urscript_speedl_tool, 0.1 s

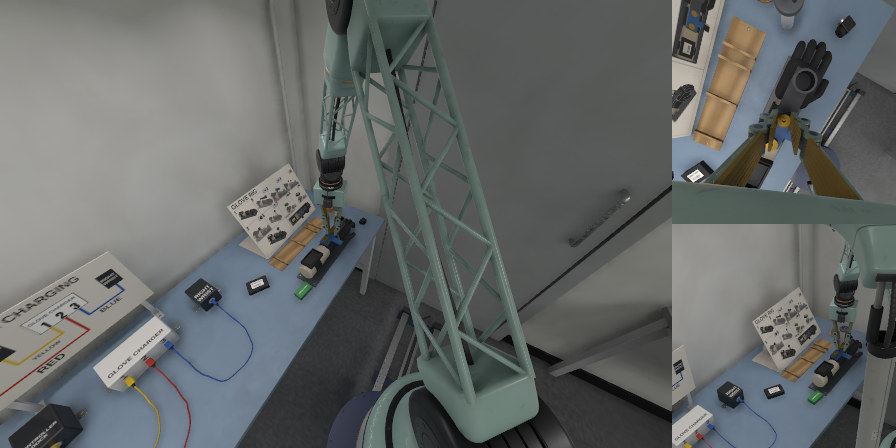R -19 714 714, 0 100 0, 98 0 -22, 23. Base. Head -14 44. Camera 857, 0 69 72, 100 0 0

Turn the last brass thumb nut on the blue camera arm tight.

speedl(in_tool([0.000, 0.000, 0.000, 0.01, -0.01, 1.59]), a=5)
rq_move(233)
set_base([0.000, 0.000, 0.00])
set_head([0.00, 0.00])
